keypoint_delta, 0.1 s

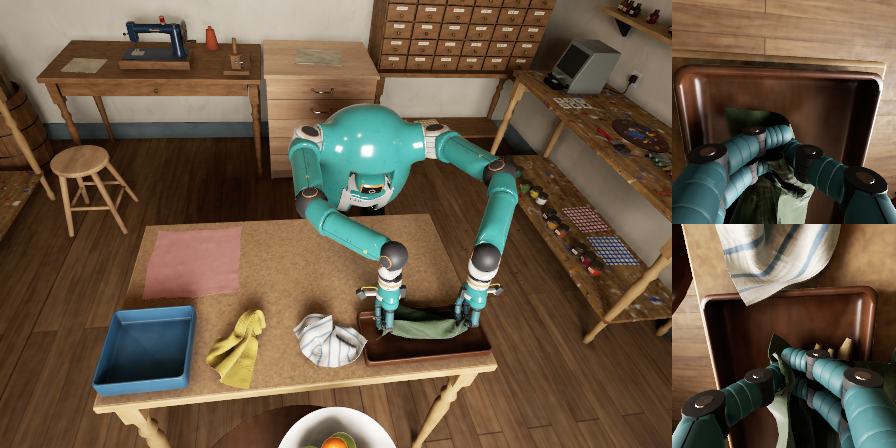R 196 935 592, 4 98 -20, -13 20 97, 0, tips 0 -4 143, 12 6 145, -12 7 146. L 434 957 623, 1 98 -20, 13 -20 -97, 0, tips 0 4 142, 12 -2 144, -12 -9 146. Base. Camera 1000, 5 69 72, 100 -7 0

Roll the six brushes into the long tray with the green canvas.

R500501497499500498499500498t500515492i500487494m500487493 L501508496500499498500499497t500488493i500507496m500516493 B500500500
